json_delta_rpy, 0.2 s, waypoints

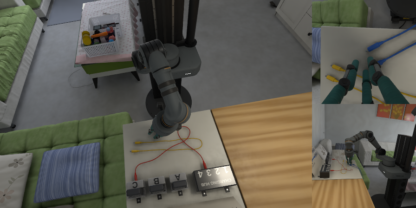R 493 -154 783, -13 -36 -92, -74 65 -16, 25. Base. Camera 790 -115 1582, -50 0 -86, 15 98 -9

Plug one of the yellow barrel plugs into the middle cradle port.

{"arm": {"position": {"x": 26.0, "y": -24.7, "z": 12.8}, "rotation": {"roll": -9.7, "pitch": 1.3, "yaw": 6.6}}, "base": {"forward": 0.2, "left": 0.0, "turn_left": 0.0}}
